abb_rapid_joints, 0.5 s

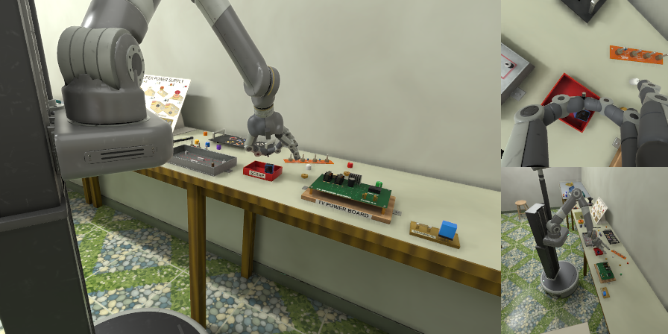R joints -53 43 -53 132 92 51 -67, 552 117 873, 37 28 -88, 85 -49 20, 0, tips 0 -12 157, 30 101 174, 0 8 160, -30 95 176. Torso joints 765. Camera -12 -619 1171, 52 78 -36, 84 -54 5
MoveAbsJ [-52.8,42.8,-52.9,131.5,91.8,51.0,-67.3], vmax, fine, tool0;
g_MoveTo 0.0;
Set_thumb [0.0,-12.3,157.1];
Set_index [30.3,100.6,174.3];
Set_middle [0.0,8.0,159.7];
Set_ring [-30.3,95.0,176.0];
Set_torso [765.5];

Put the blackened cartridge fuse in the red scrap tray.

MoveAbsJ [-51.8,45.3,-51.0,131.3,95.3,52.3,-71.3], vmax, fine, tool0;
Set_thumb [0.0,-0.3,149.6];
Set_index [30.3,100.4,174.4];
Set_middle [0.0,-13.1,145.5];
Set_ring [-30.3,95.2,175.8];
